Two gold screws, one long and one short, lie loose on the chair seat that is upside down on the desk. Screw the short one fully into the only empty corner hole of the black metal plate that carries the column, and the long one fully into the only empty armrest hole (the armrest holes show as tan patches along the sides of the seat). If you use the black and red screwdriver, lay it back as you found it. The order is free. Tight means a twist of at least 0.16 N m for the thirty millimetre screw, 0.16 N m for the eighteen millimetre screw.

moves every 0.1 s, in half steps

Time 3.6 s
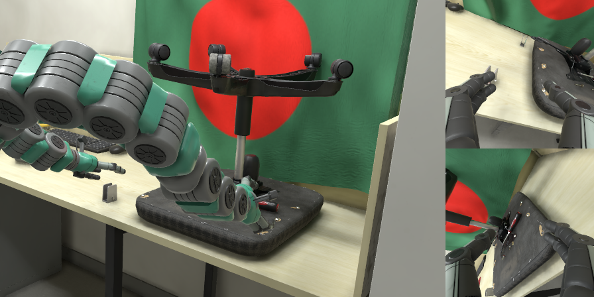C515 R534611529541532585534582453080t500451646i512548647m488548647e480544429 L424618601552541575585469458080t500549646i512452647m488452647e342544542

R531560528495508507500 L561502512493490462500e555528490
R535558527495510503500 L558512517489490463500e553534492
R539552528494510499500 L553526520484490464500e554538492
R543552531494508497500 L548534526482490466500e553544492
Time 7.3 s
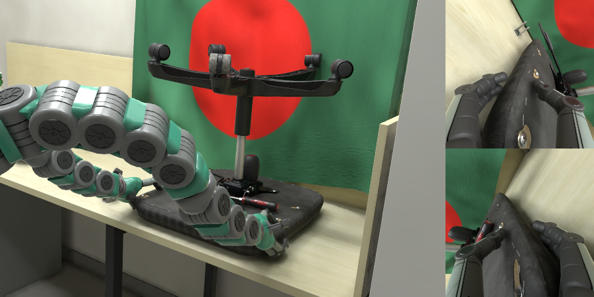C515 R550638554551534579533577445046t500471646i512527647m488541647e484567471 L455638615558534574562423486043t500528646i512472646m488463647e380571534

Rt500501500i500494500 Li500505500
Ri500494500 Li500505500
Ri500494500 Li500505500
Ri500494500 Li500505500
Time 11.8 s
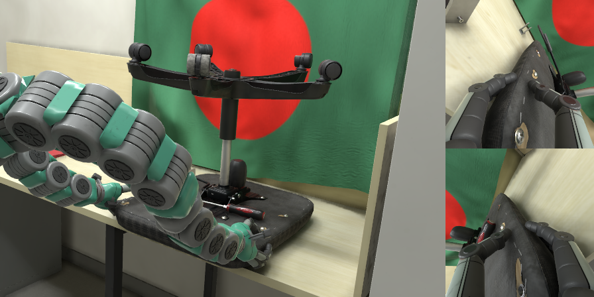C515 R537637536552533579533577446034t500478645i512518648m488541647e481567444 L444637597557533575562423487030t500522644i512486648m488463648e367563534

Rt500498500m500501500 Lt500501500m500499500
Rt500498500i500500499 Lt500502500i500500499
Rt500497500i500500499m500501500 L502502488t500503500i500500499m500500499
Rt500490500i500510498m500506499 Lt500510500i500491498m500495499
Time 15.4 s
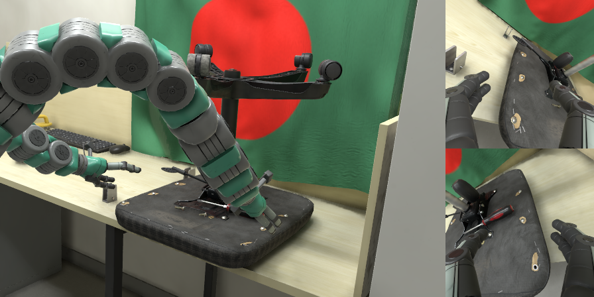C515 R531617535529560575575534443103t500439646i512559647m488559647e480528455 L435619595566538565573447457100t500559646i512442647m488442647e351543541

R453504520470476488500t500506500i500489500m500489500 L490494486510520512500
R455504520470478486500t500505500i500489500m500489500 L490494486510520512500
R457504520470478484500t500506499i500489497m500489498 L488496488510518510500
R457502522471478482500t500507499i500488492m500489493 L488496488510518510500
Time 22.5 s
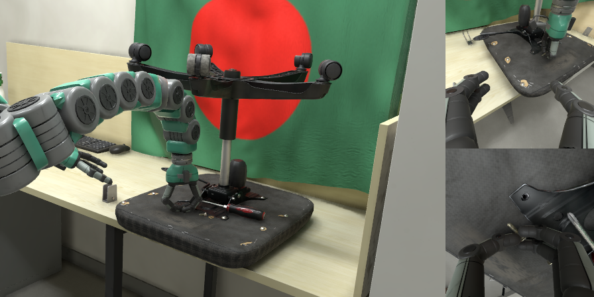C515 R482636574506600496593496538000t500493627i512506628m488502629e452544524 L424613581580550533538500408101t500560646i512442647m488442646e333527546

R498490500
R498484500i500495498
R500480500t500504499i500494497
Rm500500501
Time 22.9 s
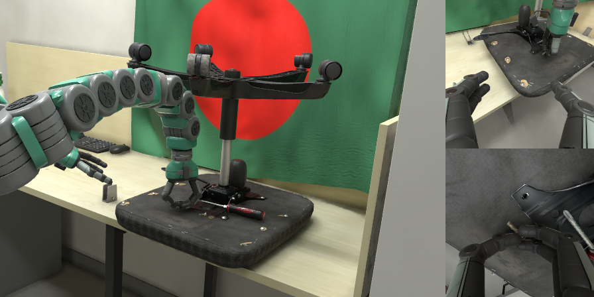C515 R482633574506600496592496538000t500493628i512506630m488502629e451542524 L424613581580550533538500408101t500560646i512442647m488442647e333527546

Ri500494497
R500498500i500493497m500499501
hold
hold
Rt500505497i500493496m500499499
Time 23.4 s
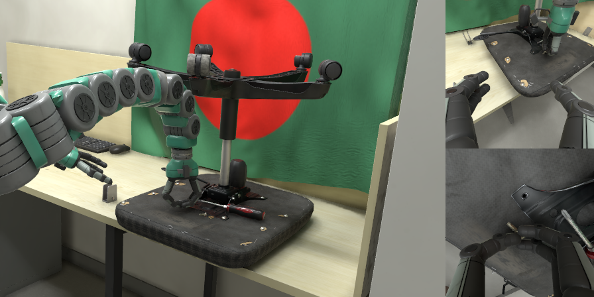C515 R482632574506600496592496538000t500493628i512505630m488502630e451542524 L424613581580550533538500408101t500560646i512442647m488442646e333527546

R498500500500492500500 L506502499
R494498499500476502500 L515502499
R492496498500464502500m500497498 L523504496500502500500
R490494498500460502500 L525504497
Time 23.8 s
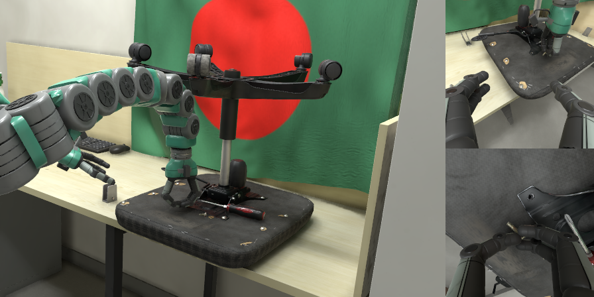C515 R481632574506600497586497550000t500494628i512505630m488501629e451541523 L427613580580550533538500407101t500560646i512442647m488442646e335528545

R490496498500462502500 L527504497
R493496497500462502500 L527502497
R491496496499460504500e503504486 L527502499
R490496498499460504500e503506484 L527502499
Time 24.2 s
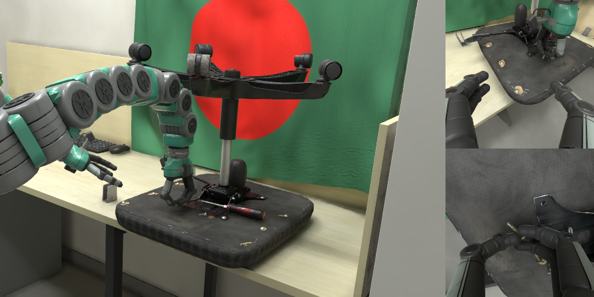C515 R479631573505600498569498572000t500494628i512505630m488499628e450541521 L432614580580550532537500407101t500560646i512442647m488442646e340529545

R490496498500462502500e503506484 L527502499500502500500
R489496496500462502500 L527502497
R491496496499460504500 L525502497
R490496498499460504500 L525502497
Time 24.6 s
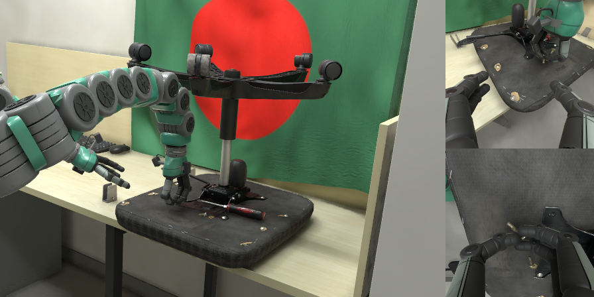C515 R477630573504600499546499589000t500494628i512505630m488499628e451542518 L437615579580550531536500407101t500560646i512442647m488442647e344531544

R492496498500462502500 L527504497
R492494498502462502500 L527504497
R490496498499462504500 L525504497
R493496497499462504500 L525504497500502500500
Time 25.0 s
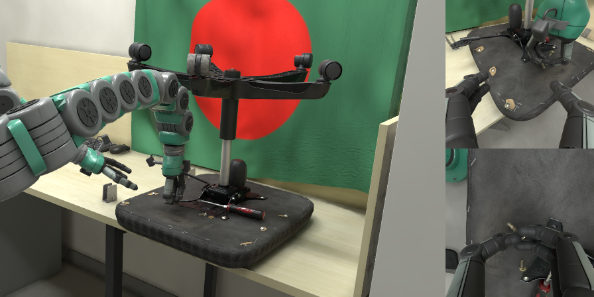C515 R476629573503600500524499597000t500494628i512505630m488499628e452544516 L442615579581550531536500407101t500560646i512442647m488442647e348532543

R490496498500460502500e497498495 L525504499
R490496498500460502500e493492497 L525506497
R490494498500460502500e494492497 L525506497
R492496498500462502500e494492497 L527504497
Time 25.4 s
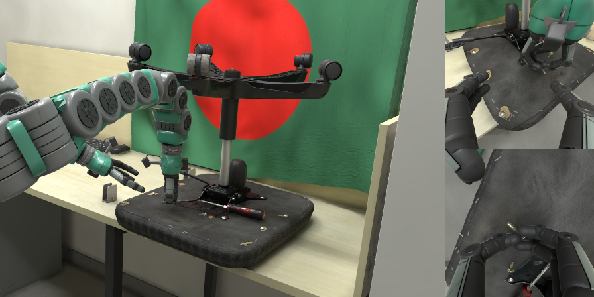C515 R473628572501600500492500600000t500494628i512505630m488499628e451543515 L448617578581551530535500406101t500560646i512442647m488442647e352534542

R493494497500462502500e491486502 L527500499
R491496496500462502500e489484504 L527500499
R492498498500470502500e491488504 L521500498
R494500501500484502500 L511502498
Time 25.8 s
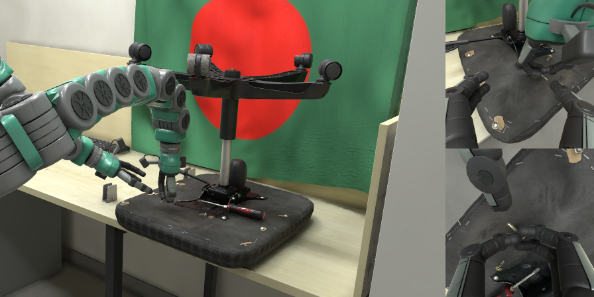C515 R472628571500600500469500595000t500494628i512505630m488499628e449541515 L453617578581551530535500406101t500560646i512442647m488442646e357535541

Rt500504498i500492495
hold
hold
L500500500500502500500t500501500i500499500m500499500
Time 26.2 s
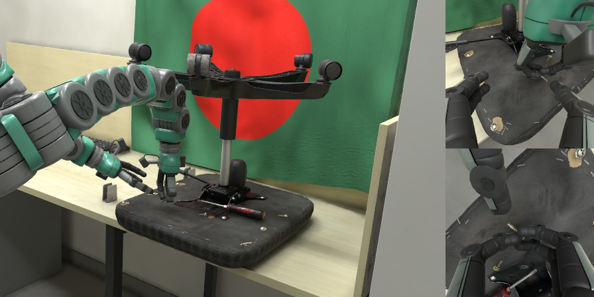C515 R471627572500600500465500594000t500494629i512505630m488499628e449541515 L454617578581550531535500406101t500560646i512442647m488442646e357536541

Lt500505501i500495501m500495501
Lt500510501i500490501m500490501
Lt500512500i500488500m500488500
Li500490499m500490499
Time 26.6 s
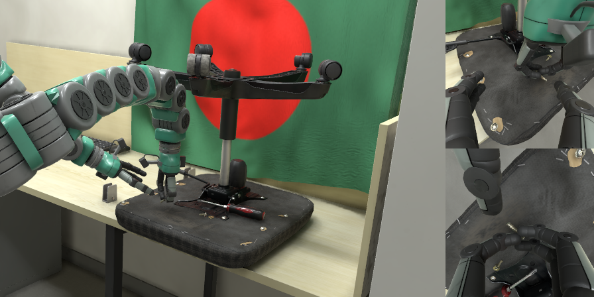C515 R471627572500600500465500594000t500494629i512505630m488499628e449541515 L454617578581550530534500406117t500567647i512433648m488434647e357536541

Lt500506499
hold
hold
Rt500503498m500500499
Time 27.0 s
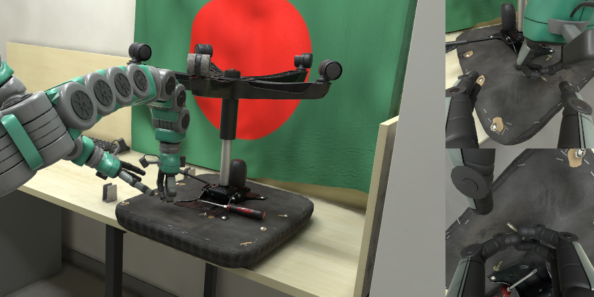C515 R471627572500600500465500594000t500494629i512505630m488499628e449541515 L454617578581550530534500406126t500575645i512426646m488426646e357536541

R500498500500496500500t500504498m500501500 L491496494507504497500t500494500i500506500m500507500
R502496500500492500500m500500499 L472490485519510496500t500488500i500512500m500512500
R502492500500490500500 L457486478527514495500t500489500i500512500m500512500
R502492500500488500500 L454482477532516494500t500490500i500511500m500512500
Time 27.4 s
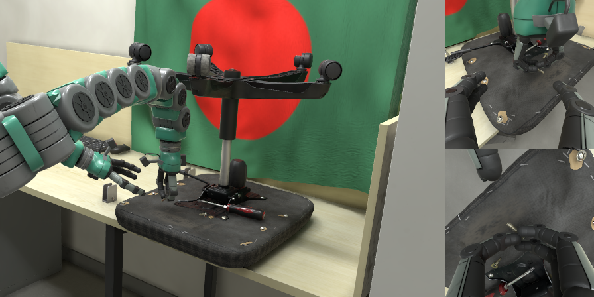C515 R472626572500600500460500592000t500494629i512505630m488499628e450541515 L448615574584544531528512405108t500564646i512438647m488439647e354534540

R500492500500486500500 L456484477534518494500t500493500i500511500m500512500
R500492502500486500500 L461488480534518494500t500494500i500511500m500512500e488494488
R502492502500488500500 L470492484531516496500t500495500i500511500m500512500
R502490502500488500500 L478498488531516496500t500493499i500511497m500512494
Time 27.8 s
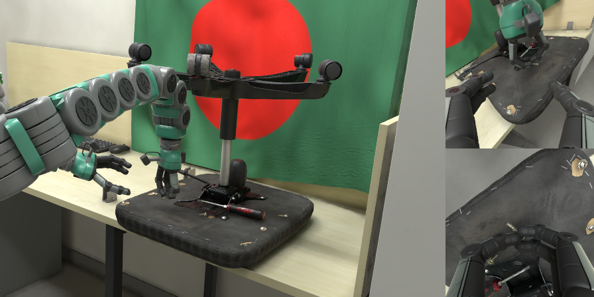C515 R472625572500600500453500588000t500494629i512505630m488500628e451542514 L441612571589535530519532407089t500557646i512450647m488452647e351532537

R504490503500488500500 L489498494533516496500t500492500i500512493m500512490
R504490503500488500500e498492502 L496498497535512501500t500492499i500513487m500513485
R502492500500488500500e493486503 L501500496534510503500t500491497i500512487m500511489
R500492500500486500500e491484504 L501498496536510503500t500491493i500511491m500510494
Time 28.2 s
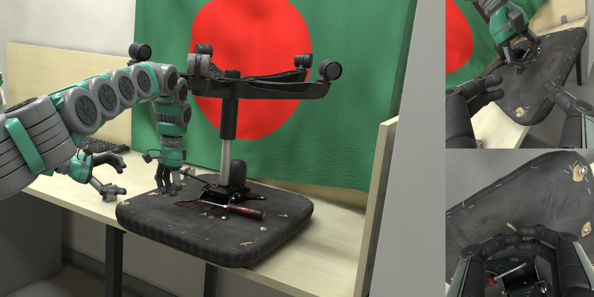C515 R472623572500600500444500583000t500494629i512505630m488500628e451540514 L440611569592527530510556418058t500545644i512469633m488470631e355534534

R500492502500486498500e495490503 L500502498536508505500t500491490i500510496m500510498
R502490502500488500500e500498500 L500500498536508505500t500488487i500509499m500512500
R502490502500488500500 L500500498536508503500t500489491i500511500m500507500
R502492502500486500500 L500502498536508503500t500491495i500505500m500505500
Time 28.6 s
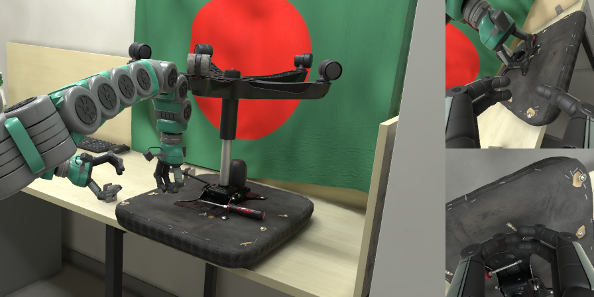C515 R472621573500600500437500577000t500494629i512505630m488500628e451539515 L440611569593522530503575434033t500530631i512480631m488481631e359537529

R502492502500488500500 L503500496534508503500t500494498i500505500m500504500
R502492500500488500500 L503500496534508504500t500495500i500503500m500503500
R500492500500488500500 L505500497536508505500t500494500
R500492500500488500500e498494502 L505498497536510503500t500493500
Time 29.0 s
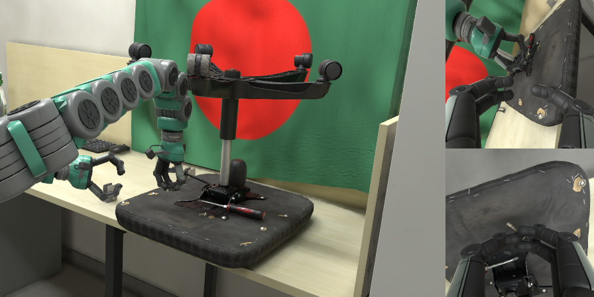C515 R473619573500600500430500572000t500494629i512505630m488500628e452540514 L441611568594518530497589455023t500523630i512484631m488484631e363540525

R500492502500486500500e495488505 L505500497536510503500t500494500
R502490502500486500500e493486507 L504500499536508505500t500495500
R502492500500488500500e497490504 L507498497536508505500t500498499i500502499m500502499
R502492500500488500500 L507498497536508503500t500498500i500501500m500500499
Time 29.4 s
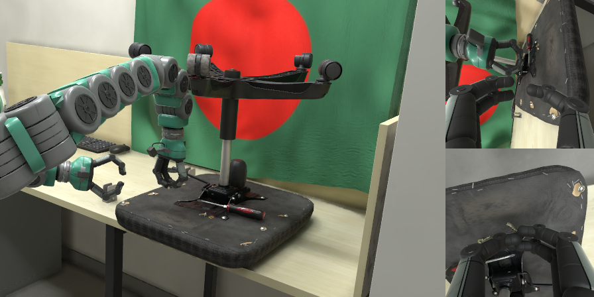C515 R473618573500600500424500565000t500494629i512505630m488500628e451538515 L442611568595514528492598479016t500518629i512485631m488485630e366545521

R500492502500488500500 L505502497534508503500t500499500m500499500
R502492502500488500500 L505502497534508504500m500499500
R502492502500488500500 L507500497536508505500
R502492502500486500500e500494502 L509500498536508503500
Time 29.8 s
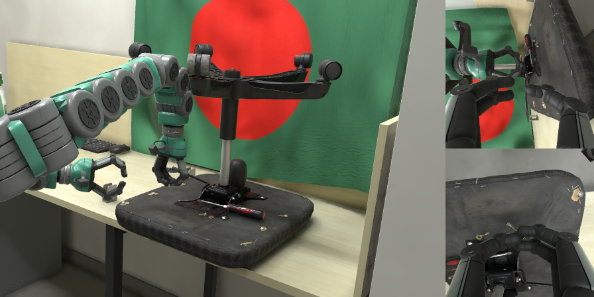C515 R473616574500600500418500558000t500494629i512505630m488500628e453538515 L443611567596510525489599505016t500517630i512485631m488484630e368549517

R502492502500490500500e495490503 L511502498536508503500
L515504497536506503500
L523504498536504503500
L533506498536502503500
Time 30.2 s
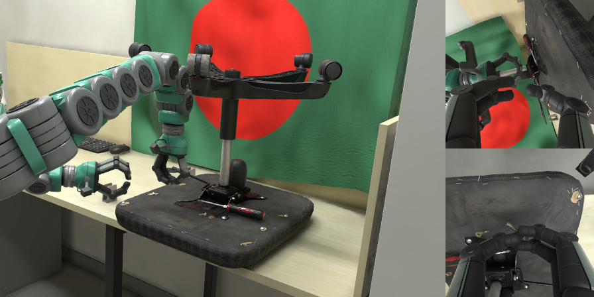C515 R473615574500600500416500555000t500494629i512505630m488500628e452537515 L447611567597506523487594531016t500517630i512485631m488484630e370555515

L541508498536502505500
L547508499536502505500
L553508498536502503500e514522513
L557508499536502503500e514520521
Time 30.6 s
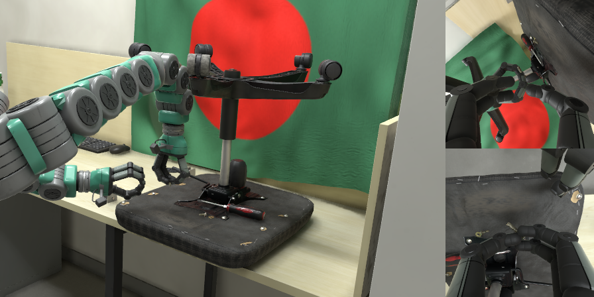C515 R473615574500600500417500555000t500494629i512505630m488500628e452537515 L457613566597502523485583554016t500517630i512485631m488484630e374560515

L557512501536502503500e512524523
R500500500500498500500 L562510498536502503500e515524529
L553510502530502504500e512516531
R502500500500500500500 L536504505
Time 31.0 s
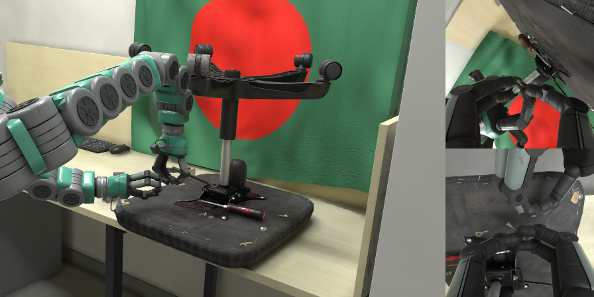C515 R473615574500600500416500554000t500494629i512505630m488500628e452537515 L469615566598500522484568571016t500517630i512485631m488484630e376565520

R500500500 L517502505
hold
hold
hold
hold
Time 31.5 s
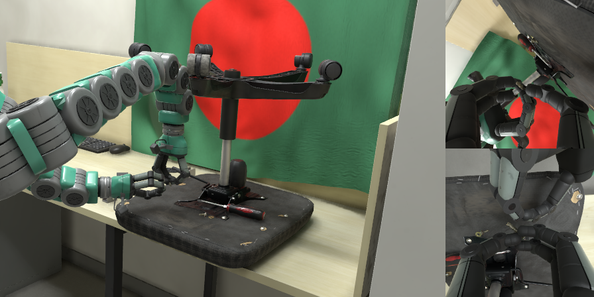C515 R473615574500600500416500555000t500494629i512505630m488500628e452537515 L470615567598500522484568571016t500517630i512485631m488484630e377565522

L508500502498500500500
L514500503494500499500
L516500503492500498500
L516500503492500498500
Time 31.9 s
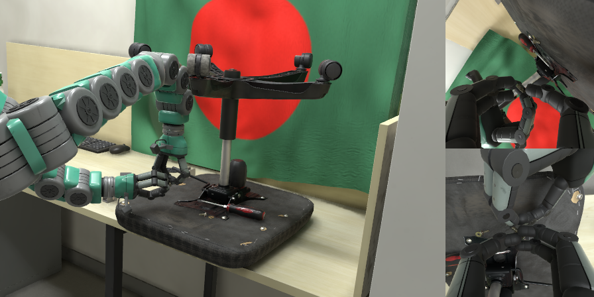C515 R473615574500600500416500555000t500494629i512505630m488500628e452537515 L473615567598500522485571569016t500517630i512485631m488484630e377566523

L516500503494500499500
L513498505494500499500
L510498502
hold
